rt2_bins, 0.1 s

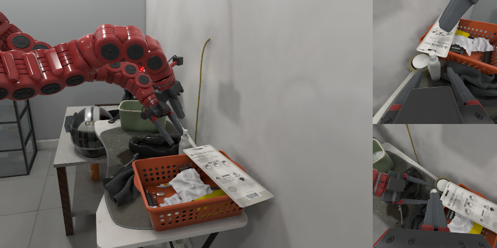R 704 -16 212, 46 29 -84, 54 -84 0, 0. L 710 26 108, 44 -63 -64, -82 -57 0, 62. Camera 459 -801 525, 30 87 -39, 95 -30 6

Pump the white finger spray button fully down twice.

0 134 131 120 129 127 130 255 132 122 122 128 128 128 70
